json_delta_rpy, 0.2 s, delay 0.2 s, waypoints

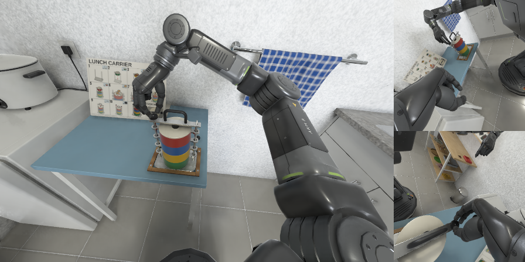R 507 -124 1041, 0 1 -100, -11 99 1, 12, tips 15 33 124, 24 61 126, 6 60 125, -10 40 66, -21 39 60. L 394 338 1102, 0 -1 -100, -25 97 -1, 5, tips 15 -32 124, 15 -62 126, 6 -43 74, -10 -40 66, -22 -39 59. Base. Head -31 35. Camera 144 -45 1283, 61 -43 -67, -52 -85 8

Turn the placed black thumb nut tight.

{"right": {"position": {"x": -0.4, "y": 1.0, "z": -8.5}, "rotation": {"roll": -0.4, "pitch": 0.1, "yaw": -28.9}, "grip": 0.12, "thumb": {"thumb_x": 0.5, "thumb_y": 0.2, "thumb_z": -0.4}, "index": {"index_x": -0.2, "index_y": -0.3, "index_z": 0.2}, "middle": {"middle_x": 0.1, "middle_y": 0.3, "middle_z": 0.9}, "ring": {"ring_x": 0.0, "ring_y": 0.1, "ring_z": 0.4}, "little": {"little_x": 0.6, "little_y": -0.2, "little_z": -0.4}}, "left": {"position": {"x": -0.3, "y": 0.6, "z": -0.1}, "thumb": {"thumb_x": -0.1, "thumb_y": 0.5, "thumb_z": 0.1}, "index": {"index_x": -0.1, "index_y": 0.1, "index_z": 0.0}, "middle": {"middle_x": -0.2, "middle_y": -0.1, "middle_z": -0.1}, "ring": {"ring_x": 0.0, "ring_y": 0.0, "ring_z": 0.7}, "little": {"little_x": 0.3, "little_y": 0.7, "little_z": 0.3}}, "base": {"forward": 0.5, "left": 0.3, "turn_left": 0.0}, "head": {"pan": 0.3, "tilt": 0.0}}
